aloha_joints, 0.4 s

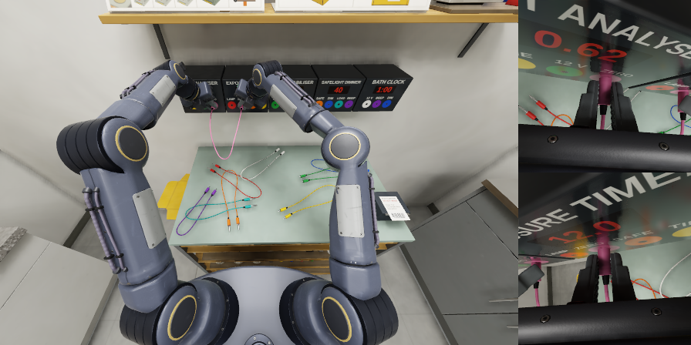R joints -13 60 42 36 -49 60 43, 713 67 375, 55 41 -73, 0 -87 -49, 12. L joints -11 39 -15 53 11 51 0, 713 194 373, 61 -29 -74, 1 -93 37, 12. Torso joints 570. Base. Head 0 50. Camera 44 0 740, 65 0 -76, 0 -100 0
[-0.191, 0.675, -0.263, 0.928, 0.199, 0.899, -0.008, 0.11, -0.234, 1.040, 0.724, 0.634, -0.857, 1.048, 0.747, 0.11, 0.570, 0.000, 0.000, 0.000, 0.000, 0.871]

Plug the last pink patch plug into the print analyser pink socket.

[-0.196, 0.658, -0.263, 0.963, 0.198, 0.858, -0.010, 0.00, -0.216, 1.012, 0.715, 0.703, -0.867, 0.992, 0.784, 0.00, 0.570, 0.000, 0.000, 0.000, 0.000, 0.871]
